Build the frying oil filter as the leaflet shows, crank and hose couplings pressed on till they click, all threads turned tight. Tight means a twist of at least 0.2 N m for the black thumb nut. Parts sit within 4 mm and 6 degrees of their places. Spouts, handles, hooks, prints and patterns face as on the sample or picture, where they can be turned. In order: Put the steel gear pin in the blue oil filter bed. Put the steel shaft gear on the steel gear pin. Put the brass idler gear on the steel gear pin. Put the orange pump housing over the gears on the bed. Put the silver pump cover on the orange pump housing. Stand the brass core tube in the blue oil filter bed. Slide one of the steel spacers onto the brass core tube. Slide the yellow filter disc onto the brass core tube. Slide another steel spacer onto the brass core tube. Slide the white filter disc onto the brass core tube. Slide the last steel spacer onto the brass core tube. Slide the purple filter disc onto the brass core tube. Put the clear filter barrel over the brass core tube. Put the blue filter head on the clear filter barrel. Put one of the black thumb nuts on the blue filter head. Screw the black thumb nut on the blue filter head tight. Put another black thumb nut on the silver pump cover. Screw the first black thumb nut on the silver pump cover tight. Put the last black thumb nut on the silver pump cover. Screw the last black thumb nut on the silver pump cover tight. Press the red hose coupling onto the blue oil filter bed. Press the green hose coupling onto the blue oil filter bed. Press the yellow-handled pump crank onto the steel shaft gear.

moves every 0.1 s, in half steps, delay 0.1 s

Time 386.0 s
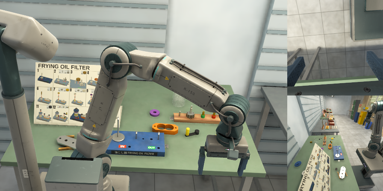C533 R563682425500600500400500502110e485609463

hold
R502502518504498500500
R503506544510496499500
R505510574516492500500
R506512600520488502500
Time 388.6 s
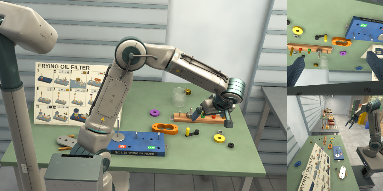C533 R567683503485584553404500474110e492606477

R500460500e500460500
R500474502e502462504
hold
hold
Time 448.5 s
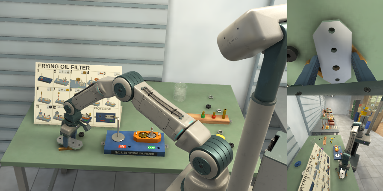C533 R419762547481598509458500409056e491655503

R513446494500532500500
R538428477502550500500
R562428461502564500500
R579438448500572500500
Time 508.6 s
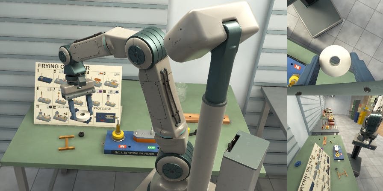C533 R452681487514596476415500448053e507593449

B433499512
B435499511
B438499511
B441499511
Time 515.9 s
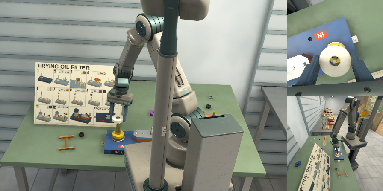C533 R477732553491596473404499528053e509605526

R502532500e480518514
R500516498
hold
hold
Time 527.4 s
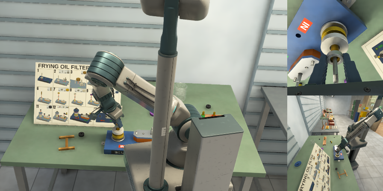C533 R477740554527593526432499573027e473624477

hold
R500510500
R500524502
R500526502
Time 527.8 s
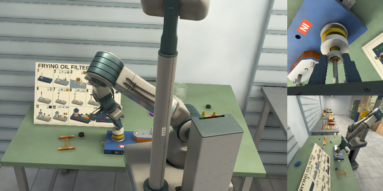C533 R477743554527593526432499573027e471626478

R500520500
R500510500
R500502500500500500510
R500502500500500500509
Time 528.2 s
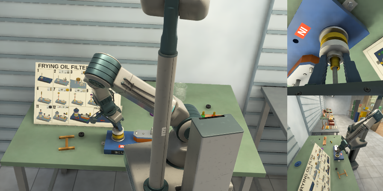C533 R477745554527593526432499573037e470627479

hold
hold
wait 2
R500470504498496502500
R505440511495492507500
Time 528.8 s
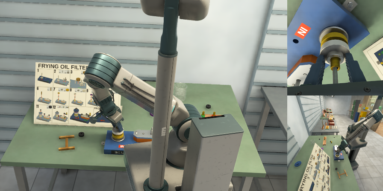C533 R477745554527593526432499573036e470627479

R529436537487488512500
R552450566484484514538
R560478586482482514500e559452622
R563506587482482514500e550478631
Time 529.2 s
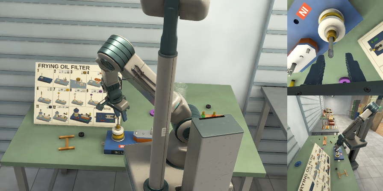C533 R484732564516597519424499565057e486611497

R563520587481482512500e548494637
R565522587481482512500e552504631
R567522589479482513500e551518627
R571524592479480513500e551532627
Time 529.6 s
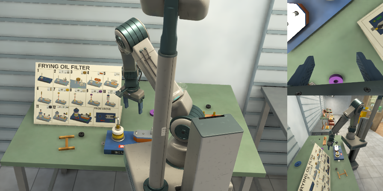C533 R498736584504600506416500554074e496612526

R574526598477480513500e551546625
R576530598477480513500e550562621
R571540592477480511500
R562558581477480511500
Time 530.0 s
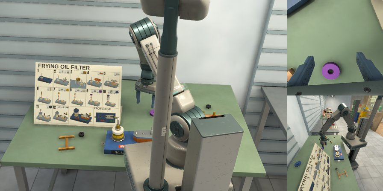C533 R514742605496599489409500541074e507625553

R547570561479482509500
R528568533485488506500
R511548511490492503500
R502522502
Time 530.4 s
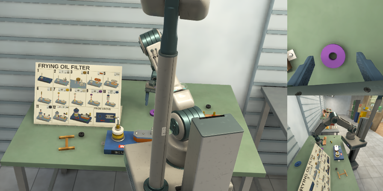C533 R523755616492597475405500530074e514640566

hold
hold
hold
R500500500
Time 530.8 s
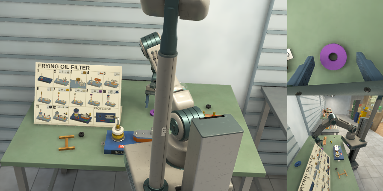C533 R523758616492596473404500529074e514643568

R502508498
R505522495
R505532495
R504534498
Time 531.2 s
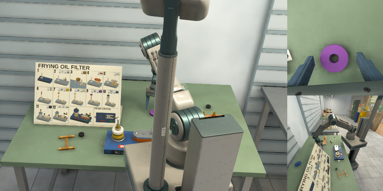C533 R524762615492596474404500529074e515645569

R502526498
R500512500
hold
hold
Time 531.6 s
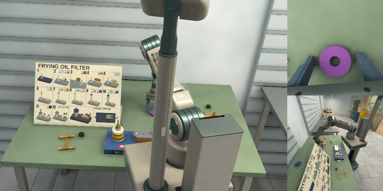C533 R524765615492596474404500529074e515647570

R500500500500500500476
hold
hold
hold
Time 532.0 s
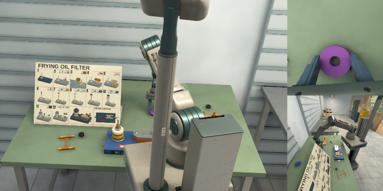C533 R524765615492596474404500529052e515647570

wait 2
R498474496
R493444491
R479420474e483438460
R467414456e475426443
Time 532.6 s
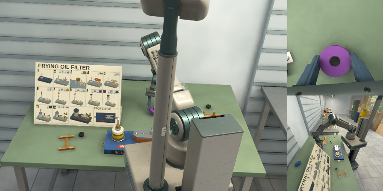C533 R522755613492596474404500529052e513638565

R452418437
R443430424
R438440419
R438446415
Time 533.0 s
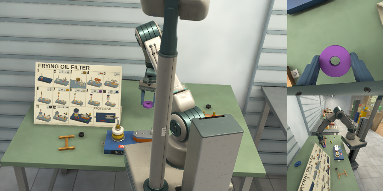C533 R510739597492596474404500529052e508622550

R438446415
R436446415
R434448415
R436448415
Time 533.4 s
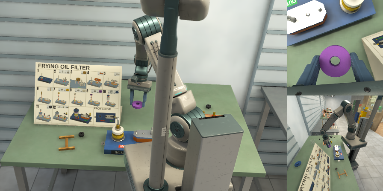C533 R498729580492596474404500529052e506612536

R436450415
R436456415
R438480417e501476441
R445508426498500502500e489490461
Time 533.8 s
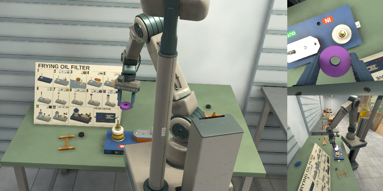C533 R482719559492596474404500528052e508601516

R464530452
R484540480
R498528496500500500500
R500510500
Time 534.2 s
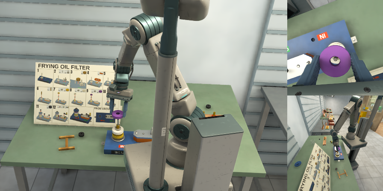C533 R477725553492596473404500529052e505602515

hold
hold
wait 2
R500498502
hold
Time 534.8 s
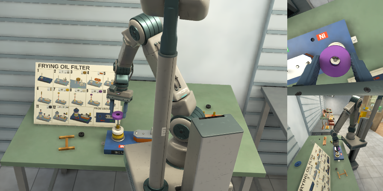C533 R477726553492596473404500528052e504603516

R500500502
R500506502
R500518500
R500532500
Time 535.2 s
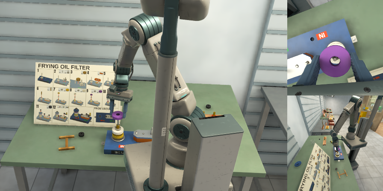C533 R477727553492596473404500528052e503604517

R500546500
R502554500
R502546500
R500530500
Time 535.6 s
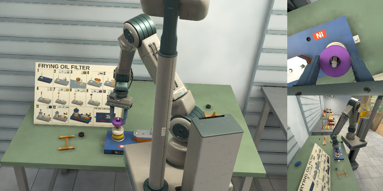C533 R477738553492596473404500528052e498609522

R500514500
hold
hold
hold
R500510500
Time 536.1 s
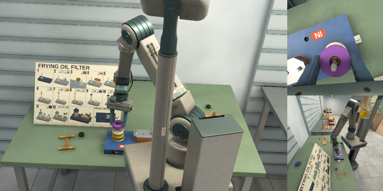C533 R477740553492596473404500528052e497610523

R500520500
R500516500
R502506500500500500509
hold
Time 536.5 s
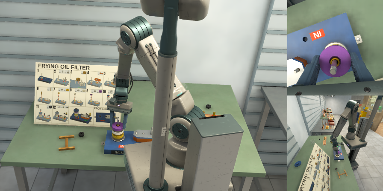C533 R476742553492596473404500528052e496611525

hold
hold
hold
hold
R500472502
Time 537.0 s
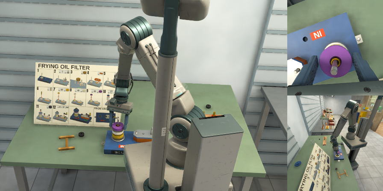C533 R477743553492596473404500528061e496612525

R505444507502500500500
R526432531508500497500
R549438559510500497538
R564458581510500497500e527488505
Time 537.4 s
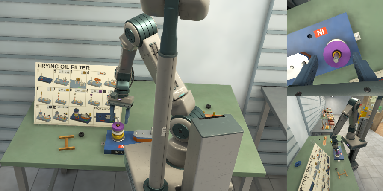C533 R480731558493597477404500528061e504605520

R575482592512500497500e513502525
R577500594512500497500
R580508595512500497500
R580514595511500495500
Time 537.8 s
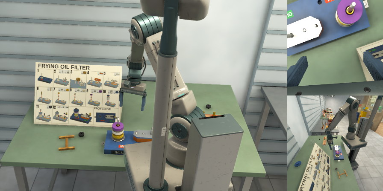C533 R497728578495599485404499528099e507607528

R578514596511500495500
R578514596514500496500
R580514595514500496500
R579514593512500497500
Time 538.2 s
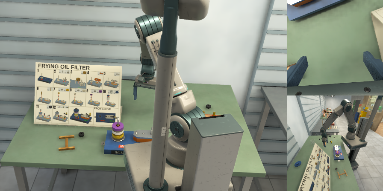C533 R512730596498600493404500529099e509611538

R578514596512500497500
R578514596514500496500e521540556
R578514596514500496500e522542554
R577514594513500494500e533542555
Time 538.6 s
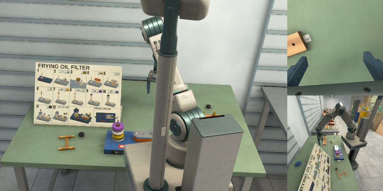C533 R529734617500600502404500528099e514619550

R578514596511500495500e539544556
R578514596512500497500e541550556
R577514594514500496500
R575514592514500496500
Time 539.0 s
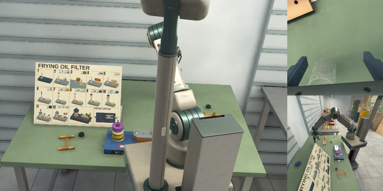C533 R549737641504599511404500528099e525632566

R571512586512500497500
R554510568510500499500
R536506548508500499500
R517500524
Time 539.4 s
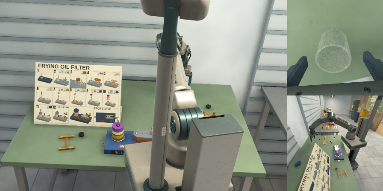C533 R562739656506598518404500529099e533641572

R505500507
hold
hold
hold
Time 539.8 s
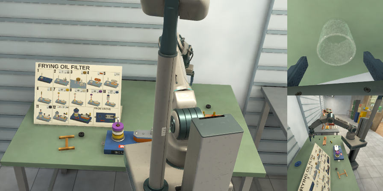C533 R564740659506598520404500529099e535643574

hold
hold
R498500500
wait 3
R498518498
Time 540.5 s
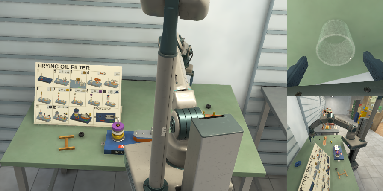C533 R564740659506598520404500529099e534643574

R496538496
R496544496
R498536498
R500520500
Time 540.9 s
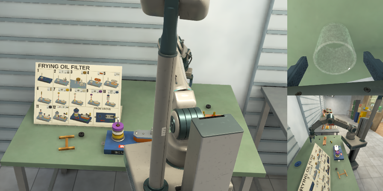C533 R563747659506598520404500529099e534647575

hold
hold
R500498500500500500473
hold
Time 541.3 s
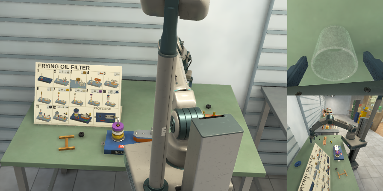C533 R563749659506598520404500529099e535647576

hold
hold
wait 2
R495470493500504500500
R488440483500508500500
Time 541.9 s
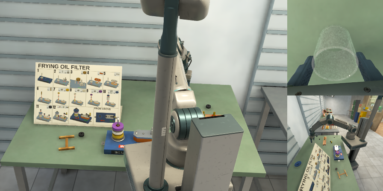C533 R563748659506598520404500529074e534646575

R467422460500514500500e455436459
R448422438500518500500
R434430421500518500500
R429442412500518500500
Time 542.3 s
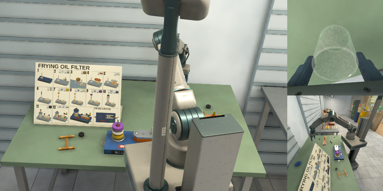C533 R556734651508598519407500538074e526634567

R425454406500520500500
R422460404498520498500
R420462403498520498500
R420464405500520500500
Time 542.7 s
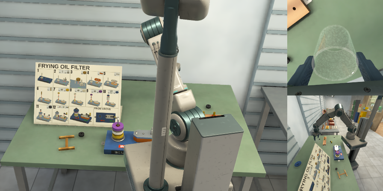C533 R538722628511598518414500552074e510616544

R422464402500518500500
R422464402498518500500e456466402
R422464404498520500500
R420464405500520500500
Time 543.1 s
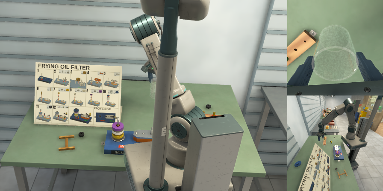C533 R521714607513598516423500563074e501608523

R420464403500520500500
R420464403498520500500
R420466405498518500500
R421466407500518500500
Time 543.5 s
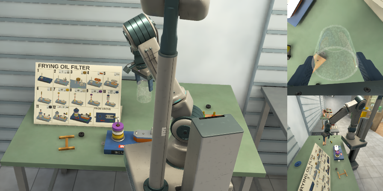C533 R506707589515598514432500573074e499603506

R422470404500520500500
R420478403498520500500
R423494406498518500500e487510425
R429514414500516500500
